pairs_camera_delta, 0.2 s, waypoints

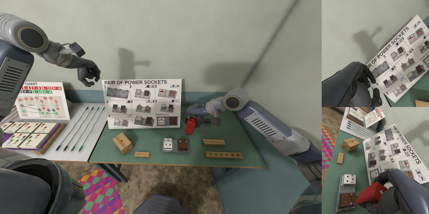R 158 85 554, 1 71 70, -83 -39 40, 36, tips 16 20 124, 24 71 125, 5 71 125, -10 43 56, -22 42 51. L -293 -103 477, 0 71 70, -17 69 -70, 4, tips 17 -33 107, 18 -61 108, 6 -43 74, -10 -40 66, -21 -39 60. Base. Camera 692, 0 -71 -70

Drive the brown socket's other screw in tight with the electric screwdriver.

R: position x=+0 y=-6 z=-7 rotation rx=-0.1 ry=+0.0 rz=+0.0 grip=-15 thumb thumb_x=+3 thumb_y=+33 thumb_z=-11 index index_x=-2 index_y=-16 index_z=-5 middle middle_x=+0 middle_y=-16 middle_z=-5 ring ring_x=+0 ring_y=+0 ring_z=+1 little little_x=+0 little_y=+0 little_z=+0 | L: position x=+0 y=+0 z=+0 rotation rx=+0.0 ry=+0.0 rz=+0.0 grip=+1 thumb thumb_x=+0 thumb_y=+0 thumb_z=+0 index index_x=+0 index_y=+0 index_z=+0 middle middle_x=+0 middle_y=-1 middle_z=+0 ring ring_x=+0 ring_y=+0 ring_z=+0 little little_x=+0 little_y=+0 little_z=-1 | base forward=+0 left=+0 turn_left=+0.0
